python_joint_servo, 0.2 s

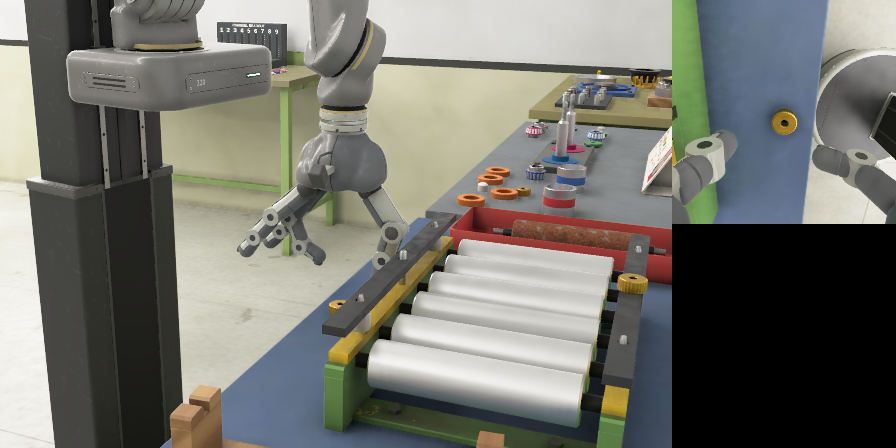R joints 5 36 -9 128 14 20 134, 457 -95 891, 0 0 -100, -98 -18 0, 65, tips 0 -55 176, 30 124 157, 0 34 162, -30 119 162. Torso joints 858. Base. Camera 995 -951 1248, -52 81 -29, 84 54 1
arm.servo_j([0.085, 0.633, -0.163, 2.229, 0.238, 0.349, 2.340])
arm.gripper.move(0.065)
arm.move_thumb(0.000, -0.055, 0.176)
arm.move_index(0.030, 0.124, 0.157)
arm.move_middle(0.000, 0.034, 0.162)
arm.move_ring(-0.030, 0.119, 0.162)
torso.move(0.858)
base.move(0.000, 0.000, 0.000)

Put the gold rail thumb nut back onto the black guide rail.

arm.servo_j([0.103, 0.667, -0.144, 2.223, 0.262, 0.311, 2.334])
arm.gripper.move(0.054)
arm.move_thumb(0.000, -0.044, 0.168)
arm.move_middle(0.000, 0.031, 0.160)
arm.move_ring(-0.030, 0.124, 0.156)
